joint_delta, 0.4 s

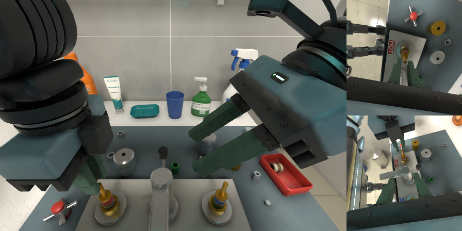R joints 146 47 -78 127 -54 58 -6, 346 -36 222, 1 71 -70, 100 0 1, 44. L joints 143 36 -76 125 -60 101 4, 345 123 150, 1 0 -100, 100 0 1, 15. Torso joints 352. Base. Camera 220 0 360, 82 0 -58, 0 -100 0

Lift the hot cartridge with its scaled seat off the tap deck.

L460505477531450474509500
